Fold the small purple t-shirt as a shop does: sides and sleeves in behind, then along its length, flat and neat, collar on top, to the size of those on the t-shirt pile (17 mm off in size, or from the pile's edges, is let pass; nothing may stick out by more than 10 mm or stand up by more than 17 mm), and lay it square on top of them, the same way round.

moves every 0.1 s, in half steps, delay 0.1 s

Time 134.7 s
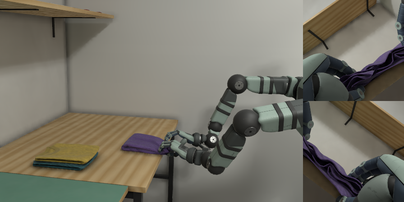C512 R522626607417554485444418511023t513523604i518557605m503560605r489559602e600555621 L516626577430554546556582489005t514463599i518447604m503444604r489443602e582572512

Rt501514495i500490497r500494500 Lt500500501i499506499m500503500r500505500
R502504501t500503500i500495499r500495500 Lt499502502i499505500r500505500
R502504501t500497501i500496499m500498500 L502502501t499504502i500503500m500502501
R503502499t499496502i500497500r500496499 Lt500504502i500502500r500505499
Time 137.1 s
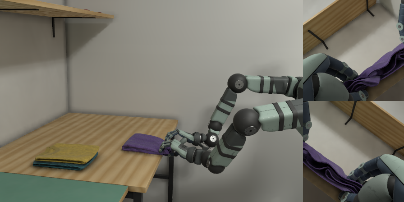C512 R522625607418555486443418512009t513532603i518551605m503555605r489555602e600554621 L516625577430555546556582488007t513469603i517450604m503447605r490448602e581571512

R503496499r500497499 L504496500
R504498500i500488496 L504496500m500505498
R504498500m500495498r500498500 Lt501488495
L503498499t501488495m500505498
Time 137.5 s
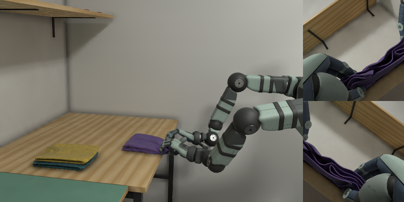C512 R522624607418555486443418512005t513535602i518552605m503553605r489553601e600553621 L517624577430555546557582488004t514466602i518450605m504448605r490450602e581570511

Rt501513495i499487496 L503498499
Rm501495498r500498500 Lt501487495i499511496m500505498r500502499
Rm501494498
Rt501514494i499486495r500498499
R503500499r500497499 Lm500506498
Rm500494498
Rr500498500
Li499512496
hold
Rr500497499 Lt501487494
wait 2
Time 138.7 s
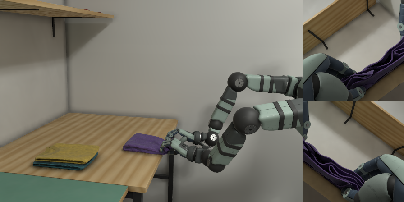C512 R523624607418555486443418512005t513534603i518551606m504552605r489550602e600553621 L517624577430555546557582488003t513465602i517450605m503449605r490451601e581570511

hold
hold
hold
Lt502486494
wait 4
R503490499 L502488501
R503478499 L502476501
R500470500t501515494 L500470500m500506498
R500468500 L500468500
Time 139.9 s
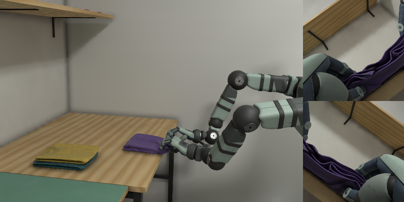C512 R522620607418555486443419512004t514535602i518551606m504551605r489549601e601549622 L517621578430555546557582488003t513465602i517450605m503449605r490452601e581567510

R500466500 L500466500i500512496
R497464501498500499500i499486495 L498462499501500498500
R495460502498500495500m500494498 L496460500498500495500m501506498
R492456503499500493500 L492458503497500492500
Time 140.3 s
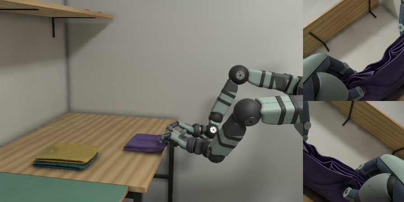C512 R521613607419557485442420513004t514535603i518551606m503552605r489549601e602543624 L516613578431557546558580488002t514465602i518450605m503450605r490452601e581560507

R489454504498500490500 L490456502498500490500t501485494
R487456505497500488500 L488456501497500488500i498512495
R487456505497498488500t501515493 L488456503497500488500
R488456503498498486500 L488456503496500485500m500506497
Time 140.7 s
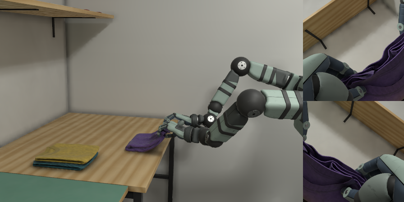C512 R518603608425564484434426514004t513535603i518551606m503551605r489549601e606534631 L512603578437564545565574486002t513465603i517450605m503450605r490452601e581551501

R488458503497500483500 L486458502495500482500i500513495e507476472
R485458504496500480500 L486458502494500479500e506480478
R485458504495500478500 L485460504495498478500
R485458504494500475500 L483460503494498475500
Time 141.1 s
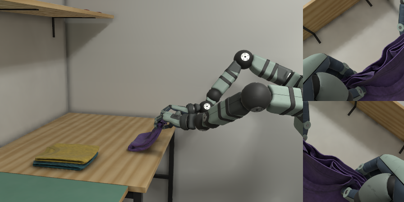C512 R515596608434573482425436515004t513535603i518550606m503551605r489549601e610526636 L510596579446572543575565485002t513466603i518451605m503450605r490452601e583546497

R484458506495500473500i499486495 L483458503493500472500
R482458505495500473500 L484460501493500472500
R485458504495500473500 L486460502493500472500
R486460502493500472500m500494498 L486460502493500474500
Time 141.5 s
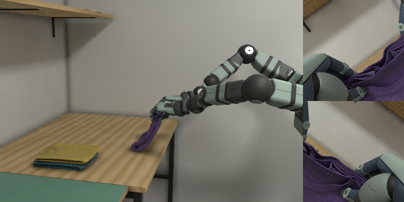C512 R512588609450584479414453518004t513534603i519550606m503551605r489549601e614521636 L506588580462584540586548482002t513466603i518451605m503450605r490452601e584539499

R488458503493500472500t502517493 L486460502493500472500
R488460503495500473500 L488460503493500472500
R488460503495500473500i498486495 L488460503493500472500
R488460503495500473500 L489458504493500472500t502484493
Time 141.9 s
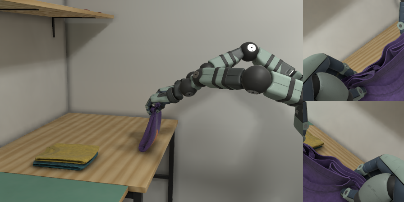C512 R508579610470592475405474520004t513533604i518549606m503550605r489549601e614519633 L503579580483592535595525480002t513466603i518451605m503450605r490452601e585533508

R492462503494500475500t502518492m501494497 L492462503494500477500
R496464500497500479500t502519492 L496464503495500482500
R498468499497500483500 L498466499496500485500
R500470500498500486500m500494498 L499468497496498485500
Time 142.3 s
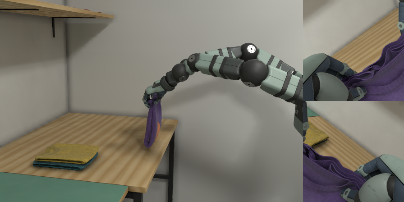C512 R507571610484595472403489520004t513533604i517548606m504550605r489548601e612520628 L501572580496595532597511480002t513466603i518451605m503450605r490452601e587530521

R501470503497500488500 L499474497497498488500
R501470503498500490500 L502470501498500490500
R500472500499500493500 L504468502
R503476499498500495500 L508468502499500497500e508522539
